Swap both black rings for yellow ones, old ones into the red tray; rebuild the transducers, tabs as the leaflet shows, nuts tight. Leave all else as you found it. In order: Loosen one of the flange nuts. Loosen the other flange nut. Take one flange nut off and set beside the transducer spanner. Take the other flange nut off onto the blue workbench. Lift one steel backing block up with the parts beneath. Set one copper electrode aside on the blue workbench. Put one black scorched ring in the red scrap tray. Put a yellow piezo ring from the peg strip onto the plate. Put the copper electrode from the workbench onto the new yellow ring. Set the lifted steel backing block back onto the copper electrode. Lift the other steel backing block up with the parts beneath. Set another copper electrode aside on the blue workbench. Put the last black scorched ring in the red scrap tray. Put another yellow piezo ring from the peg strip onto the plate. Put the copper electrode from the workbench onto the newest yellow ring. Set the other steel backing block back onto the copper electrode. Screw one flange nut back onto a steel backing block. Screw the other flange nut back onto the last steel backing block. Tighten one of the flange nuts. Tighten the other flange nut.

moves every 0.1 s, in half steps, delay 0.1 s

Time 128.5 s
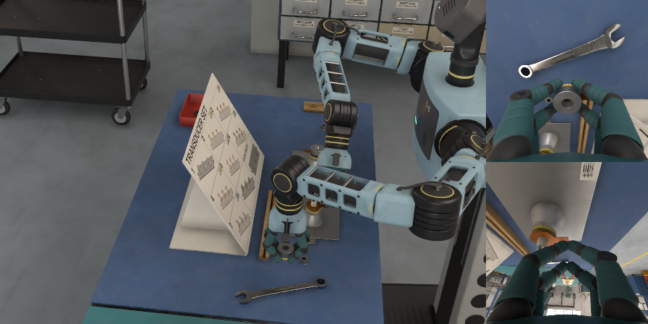C535 R561767593490583445599506489000t519495630i519508631m481506630r481494630e567706699 L531768547500600500401500512011t519514629i519486630m481484630r481516630e598705511

Ri503493497
Ri503493497
Rt500504498i503493497
Ri503493497
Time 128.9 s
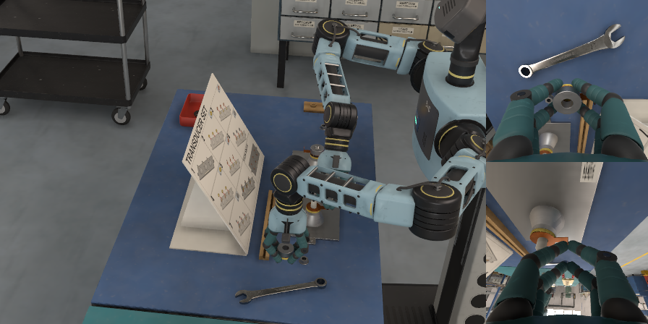C535 R561769593490583445599506489000t518495630i519508631m481506630r481494630e567707698 L531768547500600500401500512011t519514629i519486630m481484630r481516630e598705511

Rt500503499i502495498m500495498r500505498
R504498501t500501499i501498499m500498499r500502499
Rt500499500i500501500m500501500r500499500 L502494502
Rt500497500i500503500m500503500r500497500 L503484504
Rt500495500i500505500m500505500r500495500 L503468508
